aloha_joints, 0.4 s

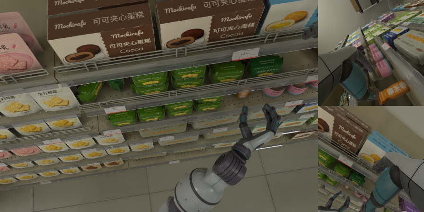R joints 163 34 -74 96 -84 108 -117, 596 -74 1474, 0 0 -100, 100 0 0, 119, tips 21 -14 152, 30 130 154, 6 130 155. L joints 57 23 -32 139 27 -55 -71, 648 -50 1046, 98 -18 -9, 18 98 0, 51, tips 21 -22 154, 30 -94 155, 6 -94 155. Torso joints 368. Camera 310 300 2040, 39 0 -92, -15 -99 -6
[0.998, 0.399, -0.567, 2.420, 0.477, -0.952, -1.240, 0.43, 0.021, -0.022, 0.154, 0.030, -0.094, 0.155, 0.006, -0.094, 0.155, 2.846, 0.598, -1.284, 1.676, -1.472, 1.889, -2.038, 1.00, 0.021, -0.014, 0.152, 0.030, 0.130, 0.154, 0.006, 0.130, 0.155, 0.368]

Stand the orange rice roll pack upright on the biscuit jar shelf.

[0.997, 0.398, -0.567, 2.424, 0.475, -0.957, -1.238, 0.43, 0.022, -0.023, 0.154, 0.030, -0.093, 0.155, 0.006, -0.094, 0.155, 2.846, 0.598, -1.284, 1.677, -1.472, 1.890, -2.038, 1.00, 0.021, -0.014, 0.152, 0.030, 0.130, 0.154, 0.006, 0.130, 0.155, 0.368]
